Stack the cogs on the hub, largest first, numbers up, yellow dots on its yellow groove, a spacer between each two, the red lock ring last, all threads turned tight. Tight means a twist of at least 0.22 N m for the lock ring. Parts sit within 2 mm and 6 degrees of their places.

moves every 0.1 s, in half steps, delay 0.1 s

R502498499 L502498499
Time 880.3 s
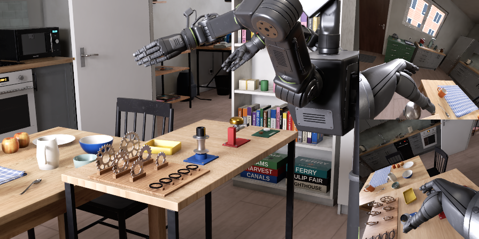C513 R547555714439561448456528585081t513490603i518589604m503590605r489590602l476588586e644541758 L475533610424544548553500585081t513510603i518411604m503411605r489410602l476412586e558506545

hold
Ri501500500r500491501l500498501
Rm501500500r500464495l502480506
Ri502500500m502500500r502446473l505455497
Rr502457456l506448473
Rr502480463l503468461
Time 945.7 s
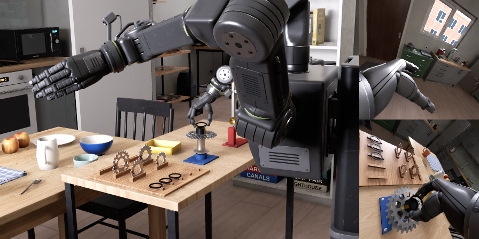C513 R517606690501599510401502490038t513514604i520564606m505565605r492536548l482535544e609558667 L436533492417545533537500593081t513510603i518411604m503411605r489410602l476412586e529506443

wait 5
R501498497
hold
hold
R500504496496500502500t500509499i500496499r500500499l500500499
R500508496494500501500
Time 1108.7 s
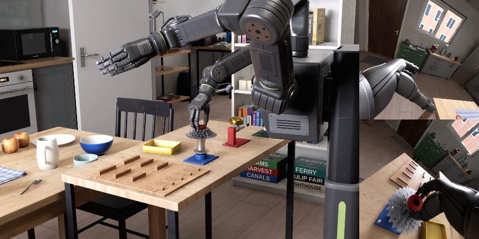C513 R516608691500600500423500436037t513516604i520565605m505565605r492534549l482534544e593540745 L455533568417544533537500593081t513510603i518411604m503411605r489410602l476412586e547506520

R504502500500620500500t502515497i499489499m500491498e496538506
R503502501501632502500t503520495i499487498m500488497r500501499
R501502502500642504500t504518496e423508486
R500502500500644504500t503516496i498489498m500489497e384464463
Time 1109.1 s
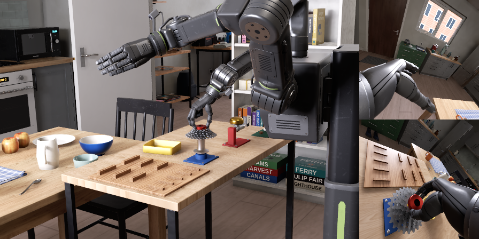C513 R517608690500600500400500505035t513517604i521564605m505565605r492535548l482535543e589545745 L454533569417544533537500593081t513510603i518411604m503411605r489410602l476412586e547506520

R500502500501642502500t502515497i498490498m500491498r499501499e354420426
R500502500502640499500t502514497e346372384
R501500502504642498500t503513498i498491499m500492499e359356352
R502500504506644499500i498492499m499493499e380378341
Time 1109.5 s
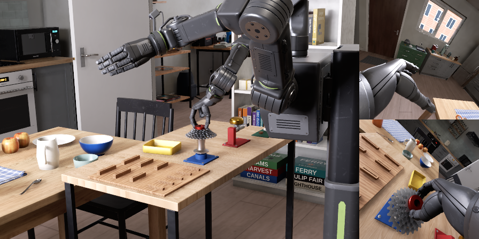C513 R516608690500600499436501577035t512516604i521564605m506564605r491536547l482535543e565527730 L454533569417545533537500593081t513510603i518411604m503411605r489410602l476412586e547505520

R504500503506644499500t504513498i498493499e406408344
R504500503504634498500t502508499i499496499m500496499e431432358
R504500503502612499500t500502500i500499500m501500500e453454387
R503500501502582499500t499500500i500501500m501501500
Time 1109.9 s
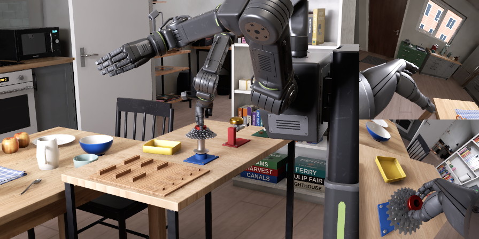C513 R516608690500600500502500600036t513515604i520564605m505564605r491536547l482535543e554516711 L454534568417544533537500593081t513510603i518411604m503411605r489410602l476412586e547506520

R503500501503546501500t500499500i500502500m500502500
R503500501502512499500t501499500i500502500m500503500
R503500501500476500500t501498500i500502500m500503500e504490494
R503500501500440500500t502494500i500505500m500505500r500499502l500500501
